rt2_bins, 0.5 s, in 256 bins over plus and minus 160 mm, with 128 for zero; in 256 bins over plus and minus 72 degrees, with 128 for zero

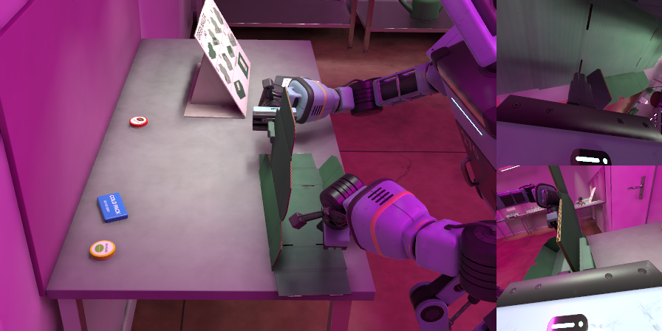R 560 -147 150, 9 100 1, 100 -9 1, 4. L 472 115 49, -3 -50 -87, -9 -86 50, 0. Base. Camera 742 1122 888, -8 -84 -54, -100 8 2

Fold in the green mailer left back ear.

0 128 128 128 128 128 128 255 206 179 126 92 132 132 254 128 128 128
